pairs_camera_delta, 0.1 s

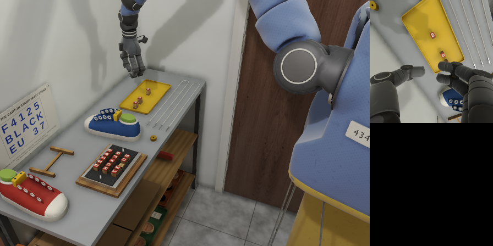R -237 -224 1452, -5 77 64, 57 55 -61, 25, tips 0 -25 158, 15 23 160, -15 22 160. Base. Camera 1670, 2 -80 -60

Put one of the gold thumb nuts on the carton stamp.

position x=+1 y=-41 z=+55 rotation rx=+0.5 ry=+4.1 rz=+3.4 grip=+1 thumb thumb_x=+0 thumb_y=+0 thumb_z=+0 index index_x=+0 index_y=+1 index_z=+0 middle middle_x=+0 middle_y=+1 middle_z=+0 | base forward=+0 left=+0 turn_left=+0.0
